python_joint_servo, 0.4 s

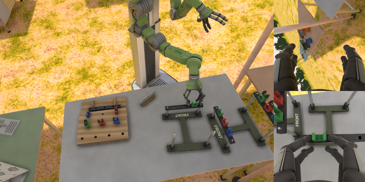R joints 2 -7 78 33 9 -92 154, 641 -297 143, 42 -33 -85, -62 -78 0, 45, tips 18 -31 146, 18 31 146, -18 24 145, -18 -24 145. L joints -25 -48 62 131 101 127 145, 406 195 312, 73 26 -63, -66 3 -75, 126, tips 18 74 147, 18 -74 147, -18 -74 147, -18 74 147. Torso joints 742. Base. Camera 914 -895 1139, -48 33 -81, 66 74 -9
right.servo_j([0.037, -0.118, 1.356, 0.570, 0.154, -1.614, 2.680])
right.gripper.move(0.045)
right.move_thumb(0.018, -0.031, 0.146)
right.move_index(0.018, 0.031, 0.146)
right.move_middle(-0.018, 0.024, 0.145)
right.move_ring(-0.018, -0.024, 0.145)
left.servo_j([-0.442, -0.840, 1.089, 2.282, 1.765, 2.213, 2.528])
left.gripper.move(0.126)
left.move_thumb(0.018, 0.074, 0.147)
left.move_index(0.018, -0.074, 0.147)
left.move_middle(-0.018, -0.074, 0.147)
left.move_ring(-0.018, 0.074, 0.147)
torso.move(0.742)
base.move(0.000, 0.000, 0.000)

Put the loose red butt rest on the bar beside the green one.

right.servo_j([0.037, -0.115, 1.409, 0.570, 0.186, -1.683, 2.691])
right.gripper.move(0.043)
right.move_thumb(0.018, -0.030, 0.146)
right.move_index(0.018, 0.029, 0.147)
right.move_middle(-0.018, 0.029, 0.146)
right.move_ring(-0.018, -0.029, 0.146)
left.servo_j([-0.443, -0.841, 1.088, 2.283, 1.765, 2.213, 2.529])
